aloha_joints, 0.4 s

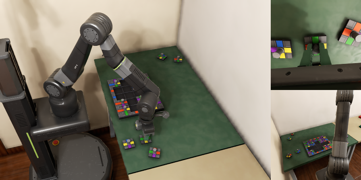R joints 36 41 90 0 49 -32, 412 -334 28, 0 0 -100, -6 -100 0, 14. Torso joints 389. Base. Camera 143 -1078 1079, 20 70 -69, 96 -28 0
[0.625, 0.711, 1.579, 0.003, 0.853, -0.565, 0.13, 0.389, 0.000, 0.000, 0.000]

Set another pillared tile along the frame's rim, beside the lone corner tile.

[0.592, 0.595, 1.597, -0.003, 0.943, -0.639, 0.09, 0.389, 0.000, 0.000, 0.000]
